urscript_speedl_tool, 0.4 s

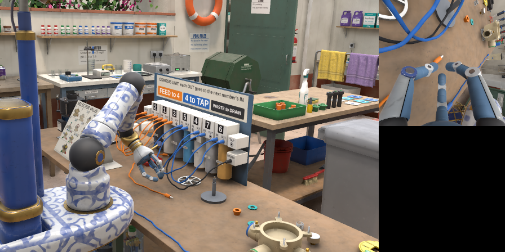R -105 661 1615, 64 65 -42, -22 -37 -90, 19, tips 0 -17 146, 15 9 147, -15 9 147. Base. Camera 741, 1 26 97, 100 -4 0

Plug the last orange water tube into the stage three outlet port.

speedl(in_tool([-0.020, -0.009, 0.048, -0.05, -0.01, 0.03]), a=5)
rq_move(222)
set_thumb([0.000, 0.000, 0.000])
set_index([0.000, 0.000, 0.000])
set_middle([0.000, 0.000, 0.000])
set_base([0.000, 0.000, 0.000])
